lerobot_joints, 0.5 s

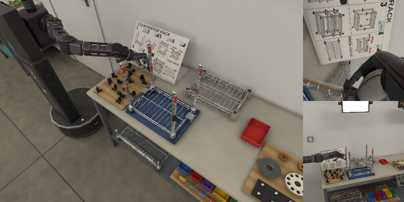R joints 75 114 -89 64 116 -26 -77, 207 -797 193, 0 -72 -70, 100 -1 2, 3, tips 12 28 104, 13 51 105, 6 37 54, -9 36 49, -19 35 44. Torso joints 583. Base. Camera -450 -1386 934, 48 43 -76, 61 -79 -6
{"j1.pos": 75.5, "j2.pos": 114.5, "j3.pos": -88.9, "j4.pos": 63.6, "j5.pos": 115.7, "j6.pos": -26.0, "j7.pos": -76.7, "grip.pos": 4, "thumb_x.pos": 12.5, "thumb_y.pos": 28.5, "thumb_z.pos": 104.0, "index_x.pos": 13.0, "index_y.pos": 51.4, "index_z.pos": 105.1, "middle_x.pos": 5.7, "middle_y.pos": 37.5, "middle_z.pos": 54.1, "ring_x.pos": -8.8, "ring_y.pos": 35.8, "ring_z.pos": 48.6, "little_x.pos": -18.6, "little_y.pos": 35.0, "little_z.pos": 43.8, "t1.pos": 582.7, "forward.pos": 0.0, "left.pos": 0.0, "turn_left.pos": 0.0}

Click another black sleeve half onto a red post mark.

{"j1.pos": 66.7, "j2.pos": 118.8, "j3.pos": -85.6, "j4.pos": 73.1, "j5.pos": 111.1, "j6.pos": -21.9, "j7.pos": -64.8, "grip.pos": 5, "thumb_x.pos": 12.2, "thumb_y.pos": 27.0, "thumb_z.pos": 103.9, "index_x.pos": 13.1, "index_y.pos": 52.6, "index_z.pos": 105.0, "middle_x.pos": 4.9, "middle_y.pos": 36.8, "middle_z.pos": 54.9, "ring_x.pos": -8.8, "ring_y.pos": 35.9, "ring_z.pos": 48.7, "little_x.pos": -18.0, "little_y.pos": 35.1, "little_z.pos": 44.5, "t1.pos": 582.8, "forward.pos": 0.0, "left.pos": 0.3, "turn_left.pos": 0.0}
